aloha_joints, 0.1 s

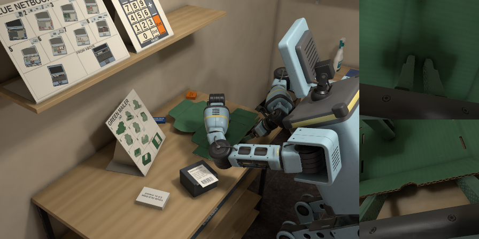R joints 123 13 -101 130 42 -102 114, 444 -9 26, 71 3 -71, 4 -100 0, 110. L joints 106 17 -65 83 75 -96 -28, 579 44 17, 3 -20 -98, -100 -3 -2, 16. Torso joints 296. Base. Camera -165 1331 1075, 51 -66 -55, -80 -60 -2
[1.853, 0.305, -1.129, 1.451, 1.301, -1.671, -0.497, 0.14, 2.149, 0.223, -1.759, 2.267, 0.727, -1.779, 1.985, 1.00, 0.296, 0.000, 0.000, 0.000]

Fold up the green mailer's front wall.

[1.837, 0.303, -1.141, 1.444, 1.297, -1.664, -0.503, 0.15, 2.187, 0.242, -1.742, 2.232, 0.731, -1.744, 1.942, 1.00, 0.296, 0.000, 0.000, 0.000]
